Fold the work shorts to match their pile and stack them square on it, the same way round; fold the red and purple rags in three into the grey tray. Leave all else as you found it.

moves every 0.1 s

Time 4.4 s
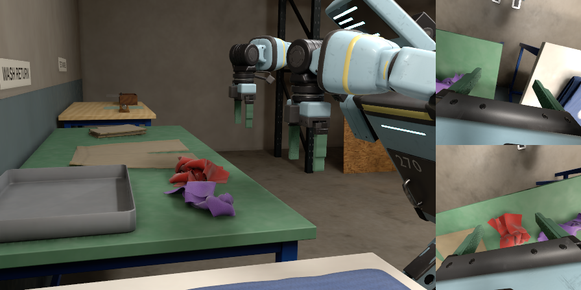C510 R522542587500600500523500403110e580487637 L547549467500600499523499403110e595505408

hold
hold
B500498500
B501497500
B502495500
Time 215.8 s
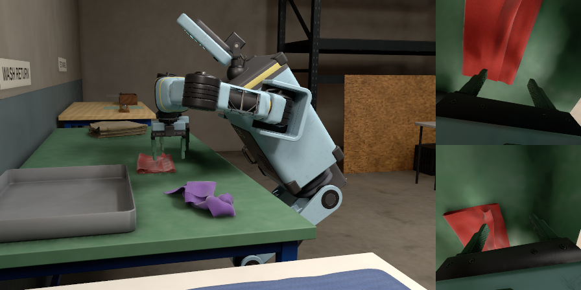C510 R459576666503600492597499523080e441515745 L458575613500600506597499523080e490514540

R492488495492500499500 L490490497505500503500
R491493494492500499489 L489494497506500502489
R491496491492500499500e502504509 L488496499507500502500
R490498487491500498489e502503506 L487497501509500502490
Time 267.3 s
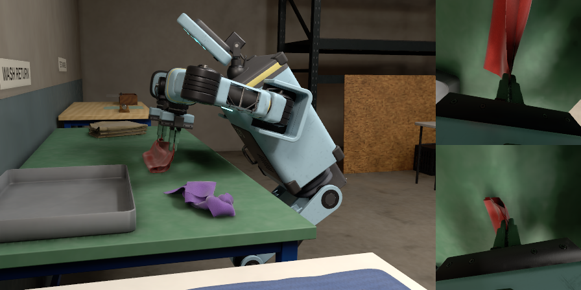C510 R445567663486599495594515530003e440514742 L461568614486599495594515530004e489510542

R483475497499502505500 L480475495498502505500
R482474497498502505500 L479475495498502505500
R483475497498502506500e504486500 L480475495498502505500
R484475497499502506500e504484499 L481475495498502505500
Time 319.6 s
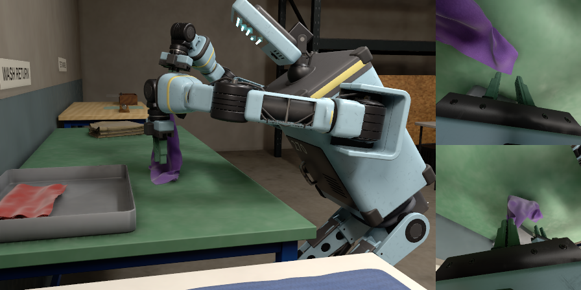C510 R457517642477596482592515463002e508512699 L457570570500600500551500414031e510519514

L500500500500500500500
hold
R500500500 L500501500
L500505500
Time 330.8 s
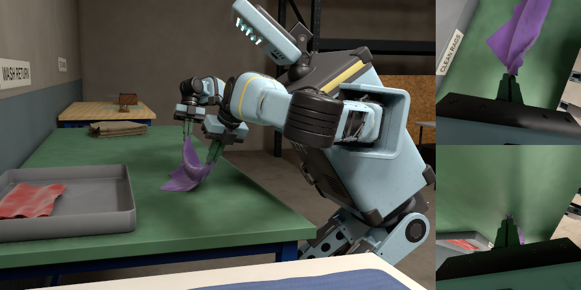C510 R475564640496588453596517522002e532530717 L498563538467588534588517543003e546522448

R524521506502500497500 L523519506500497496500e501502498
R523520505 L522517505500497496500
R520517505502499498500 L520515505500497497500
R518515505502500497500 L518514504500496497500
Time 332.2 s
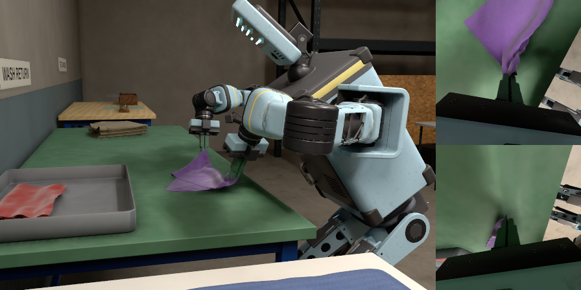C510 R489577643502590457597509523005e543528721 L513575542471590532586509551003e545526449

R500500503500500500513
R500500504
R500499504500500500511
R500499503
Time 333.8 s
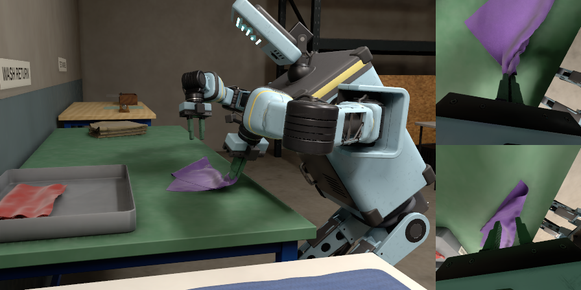C510 R482561631507596472585509552030e517530709 L513574542471590532585509551003e544526449

R490498454504487502500
R490498451504487502500
R490499450504487502500
R491499449504487502500
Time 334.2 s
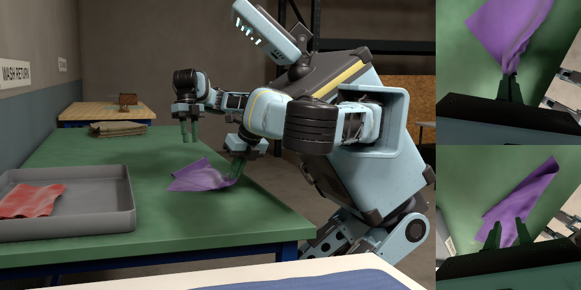C510 R478560613509597479574507567030e497531690 L513575542471590532586509551003e544526449

R491499449504487503500e468494448
R491500451504487503500
R492500454504487503500
R493501458503488503500
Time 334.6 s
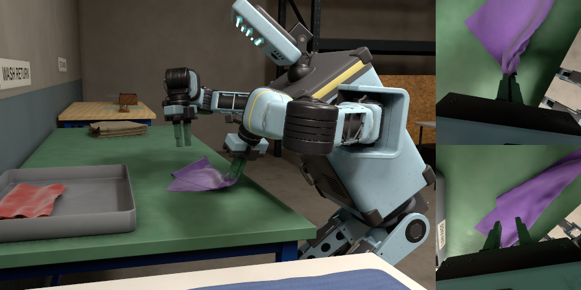C510 R474560589509599489557504582030e485529667 L513575542471590532585509551003e544526449

R494502461503489503500
R495506461502489503500
R495509461502490503500e494497460
R495513461502490503500e496498459
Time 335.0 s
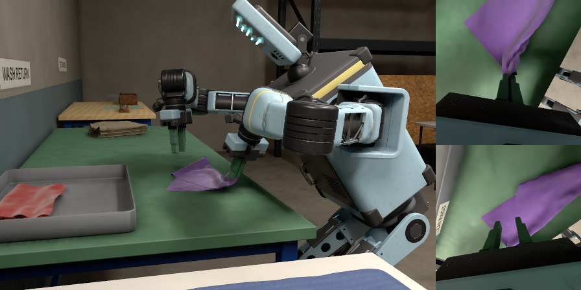C510 R471562572507600494543502590030e481528649 L513575542471590532586509551003e544526449

R495514462502490503500e498500460
R496515464502490503500
R497514468501490504500
R498512475501490504500
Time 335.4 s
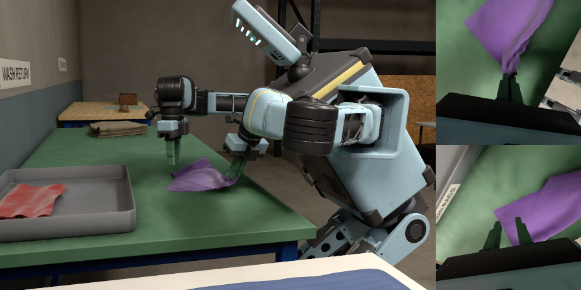C510 R469568557503600498529501596030e480528633 L513575542471590532585509551003e544526449

R498510482502491503500
R499506490501495502500
R500502496500498501500
hold
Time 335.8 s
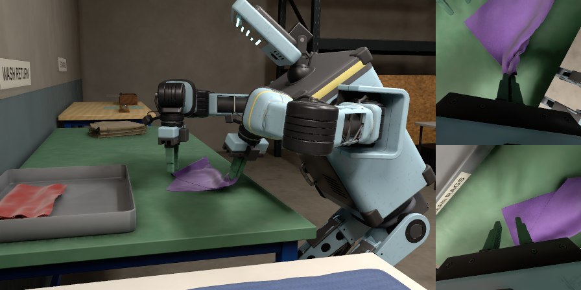C510 R469571552500600500520500598030e481529627 L513575542471590532586509551003e544526449

hold
R500504499500499500500
R501509498500498500500
R502514498500498500500
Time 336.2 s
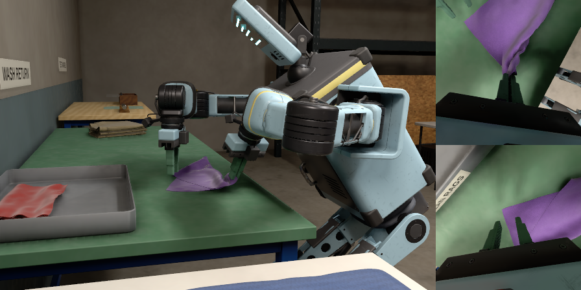C510 R469573551500600500519500598030e481530627 L513575542471590532586509551003e544526449

R502515498500498500500
R501515498500498500500
R501514498500498500500
R500513499
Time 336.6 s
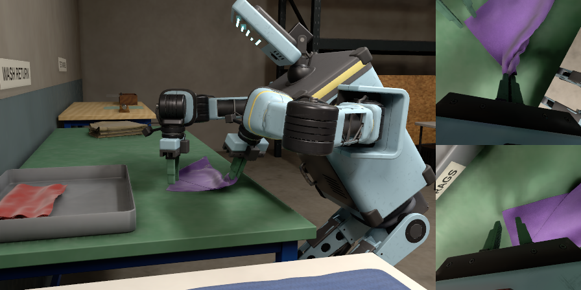C510 R470580551500600500516500599030e481533626 L513575542471590532586509551003e544526449

R500512500500499500500
R500510500
R500509500
R500505500
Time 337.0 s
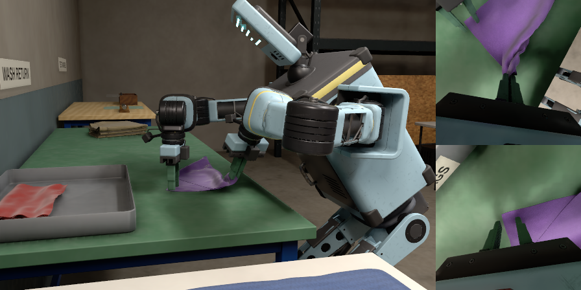C510 R470584551500600500515500599030e481536626 L513575542471590532586509551003e544526449

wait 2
R500500500
R500501500
R500502500
R500503500
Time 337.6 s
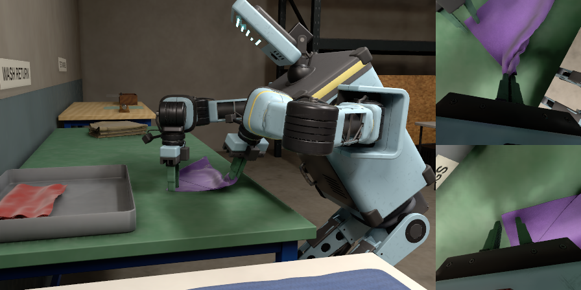C510 R470584551500600500515500599030e481536626 L513575542471590532586509551003e544526449

R500503500
R500504500
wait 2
R500503500
hold
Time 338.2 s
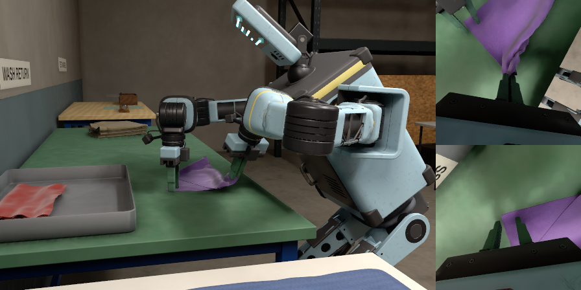C510 R469585551500600500515500599030e481537626 L513575542471590532586509551003e544526449

R500503500499500500494
R500503501
R501503503500500500492
R501503504
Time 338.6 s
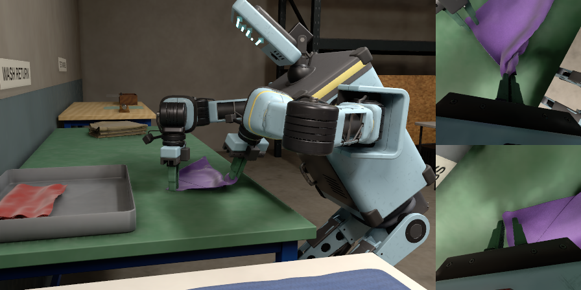C510 R470585551500600500515500599018e481537627 L513575542471590532586509551003e544526449

R500503503500500500493
R500503504
R500503504500500499496
R500503504
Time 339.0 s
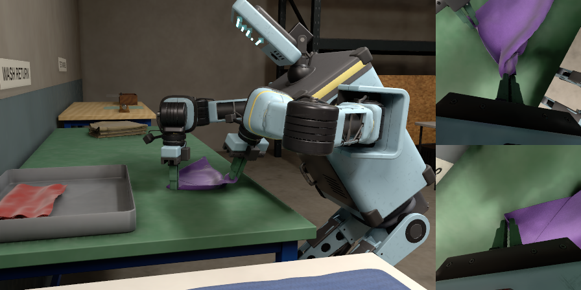C510 R470585552500600500515500599006e481537628 L513575542471590532586509551003e544526449

R500503504500500500495
R501503504
R501503504
hold
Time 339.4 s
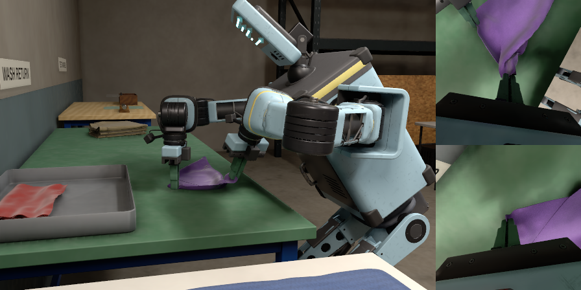C510 R470585554500600500515500599002e481537630 L513575542471590532586509551003e544526449

R500504502
hold
hold
R500503501
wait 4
R499499502499504498500 L500499499499494498500
R499495503498507497500 L499497499498489496500
R498489504497508496500 L499495499497488495500
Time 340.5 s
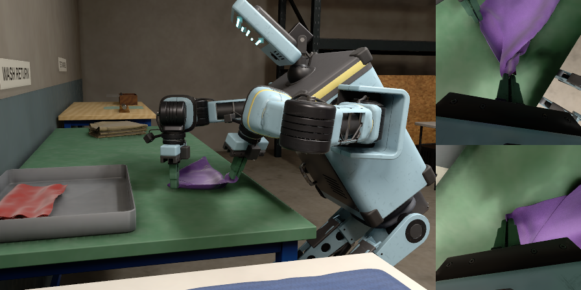C510 R470584554501600499519501598002e481537631 L513574541471591529583508556003e543525450

R498485504497508496500 L499494498496488495500
R498483504497508497500 L499492496496487495500
R497481504497508497500 L498490496496488495500e491485510
R497479505498508497500 L497488496496488496500e492484508
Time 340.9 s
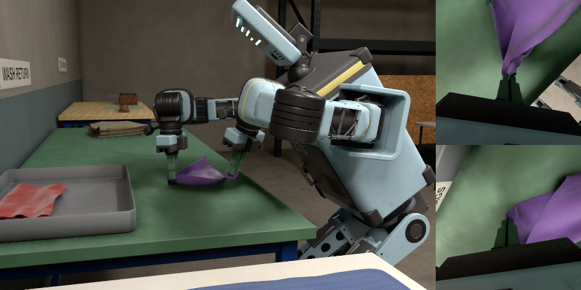C510 R469577556506600493532504595002e480535634 L512571540474595518570506571003e539520454

R497477506498508497500 L497488496496488496500e494485508
R497477506497507496500 L496487495496487495500
R497477506497507496500 L496486495496488495500
R496477506497508497500 L496485495497488495500
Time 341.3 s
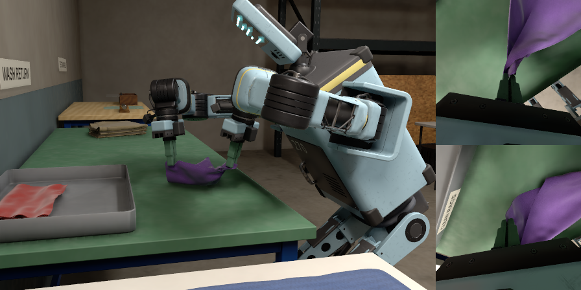C510 R468567559511599488542506591002e480532638 L510565538478597508556506582003e536514458

R496476506497509498500 L495484495496490496500
R496475506497510500500 L493482493495499500500
R496474507496512503500 L491479492494508503500
R496473508495513505500 L488475491494512504500
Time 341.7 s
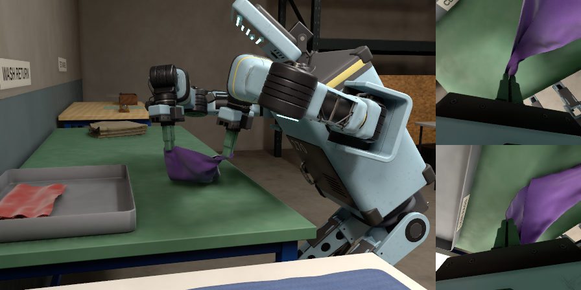C510 R466556561508598482555511583002e480528642 L507557535479598500554511583003e535509460

R495471509495513506500e501485517 L484472490494513504500
R495470510496513506500e502482516 L481470489494513504500e506487500
R495469509496513505500e503483514 L480468488494513504500e506484502
R495467508495513505500 L479465488494513504500
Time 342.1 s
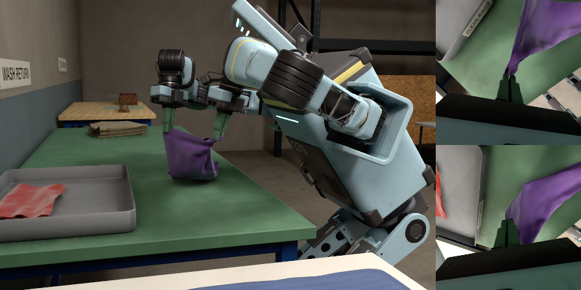C510 R464543565495597475569521569002e481521649 L499544531473596497568521570003e538503460

R495469506495513505500 L479466489494512504500
R495469505496513506500 L479467490493511505500
R495468503496512508500 L480468490493511507500
R495467501495511509500 L481468490494510508500
